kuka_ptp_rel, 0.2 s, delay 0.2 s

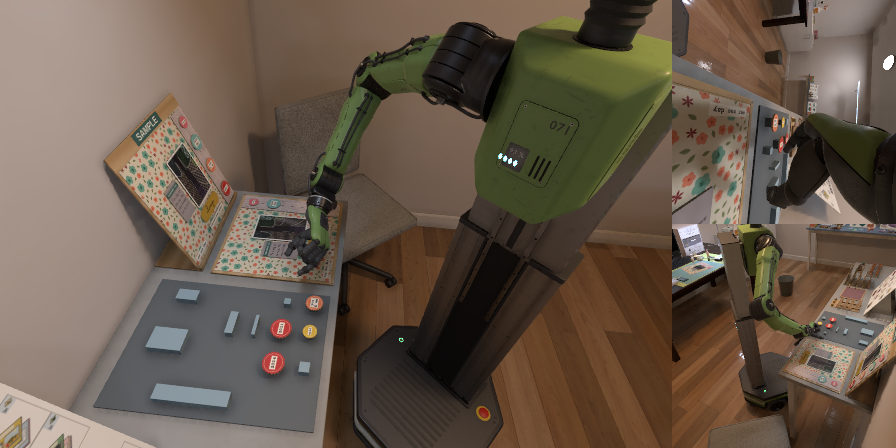R joints -52 56 103 22 -29, 295 -346 67, 79 -15 -60, 21 98 4, 36, tips 15 12 124, 15 82 125, 6 44 74, -10 40 66. Torso joints 805. Base. Camera 639 128 761, -51 -51 -69, -73 68 4

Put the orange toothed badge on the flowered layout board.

PTP_REL {A1 -0.11, A2 0.16, A3 0.40, A4 -0.51, A5 -0.10}
GRIP(36.3)
